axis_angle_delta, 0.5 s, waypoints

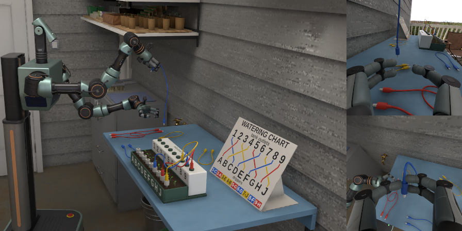R 696 -66 418, 53 44 -72, 63 -77 -1, 6, tips 0 -12 128, 12 10 130, -12 12 130. L 686 40 110, 51 -85 -14, -86 -51 0, 28, tips 0 23 130, 12 -22 131, -12 -22 130. Base. Camera 716 -2427 842, 4 96 -28, 100 -3 2

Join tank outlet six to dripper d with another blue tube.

right position: 0.0 0.0 0.0; gripper: 0.0; thumb: 0.0 1.1 -0.7; index: 0.0 -0.9 -0.5; middle: 0.0 -1.0 -0.5
left position: 7.0 -6.7 -0.4; rotation: 0.31 -0.74 0.60 4.7; gripper: 2.8; thumb: 0.0 0.0 0.0; index: 0.0 -0.1 0.0; middle: 0.0 0.0 0.0
base: 0.0 0.0 0.0
